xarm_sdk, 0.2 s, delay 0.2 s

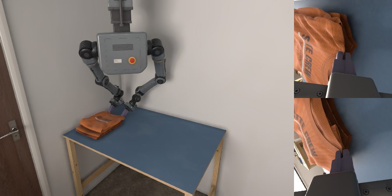R 283 23 59, -36 67 -65, 31 -57 -76, 3. L 384 146 63, -48 50 -72, 49 -53 -69, 3. Base. Camera -1413 46 892, 92 -14 -37, -15 -99 -1
right.set_servo_cartesian([282.7, 22.6, 59.1, -130.5, -0.2, 28.0])
right.set_gripper_position(25)
left.set_servo_cartesian([384.1, 145.7, 63.1, -136.0, 0.2, 43.3])
left.set_gripper_position(28)
base.move(0.0, 0.0, 0.0)

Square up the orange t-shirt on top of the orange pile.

right.set_servo_cartesian([284.3, 21.8, 78.6, -131.1, -0.3, 28.1])
right.set_gripper_position(27)
left.set_servo_cartesian([386.8, 143.3, 80.9, -136.7, 0.3, 43.3])
left.set_gripper_position(51)
base.move(-0.1, 0.1, 0.0)
